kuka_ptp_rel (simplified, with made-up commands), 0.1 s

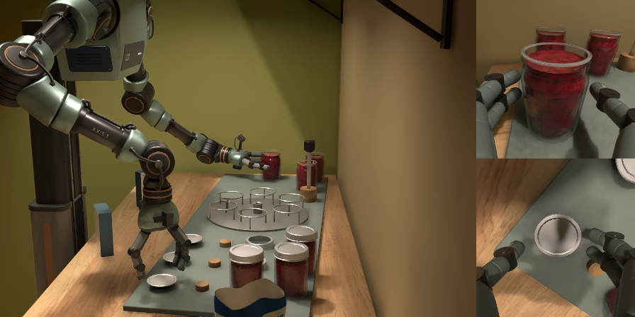R joints -38 68 106 58 -59 -23, 279 -479 60, 0 0 -100, 75 66 0, 72, tips 0 -45 145, 12 44 147, -12 44 147. L joints -13 30 62 -17 42 131, 486 418 67, 95 -27 -12, -28 -96 0, 80, tips 0 49 146, 12 -48 147, -12 -48 147. Torso joints 932. Base. Camera 541 -1708 587, -8 97 -23, 100 8 -1

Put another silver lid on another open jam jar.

R: PTP_REL {A1 1.03, A2 -1.57, A3 -0.66, A4 -0.71, A5 -1.00, A6 -1.08}
R: GRIP(72.7)
L: PTP_REL {A1 0.06, A2 0.03, A3 -0.05, A4 -0.03, A5 0.01, A6 0.06}
L: GRIP(72.2)
L: SET_index({index_x 0.0, index_y 1.0, index_z 0.0})
